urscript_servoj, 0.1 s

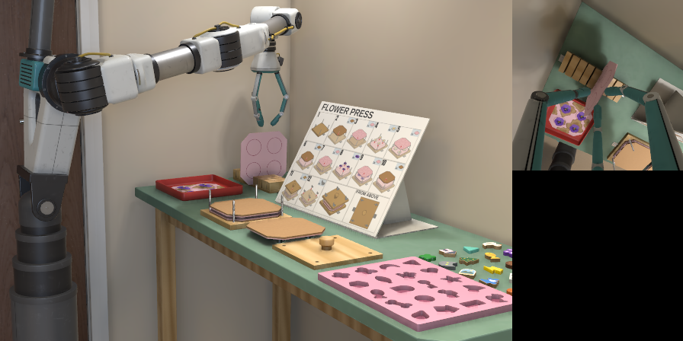R joints 108 -6 -87 30 -87 100 -53, 693 109 189, 0 0 -100, 0 -100 0, 30, tips 0 -21 199, 18 10 199, -18 11 199. Torso joints 258. Base. Camera -489 -1997 518, 47 86 -19, 88 -48 0
servoj([1.8789, -0.1116, -1.5117, 0.5198, -1.5135, 1.7480, -0.9289])
rq_move(212)
set_thumb([0.000, -0.021, 0.199])
set_index([0.018, 0.010, 0.199])
set_middle([-0.018, 0.011, 0.199])
set_torso([0.258])
set_base([0.000, 0.000, 0.0000])

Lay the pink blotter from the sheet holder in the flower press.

servoj([1.8721, -0.0630, -1.5086, 0.6046, -1.5111, 1.7446, -0.8877])
rq_move(213)
set_thumb([0.000, -0.020, 0.199])
set_index([0.018, 0.011, 0.200])
set_middle([-0.017, 0.010, 0.199])
set_base([0.000, 0.000, -0.0003])
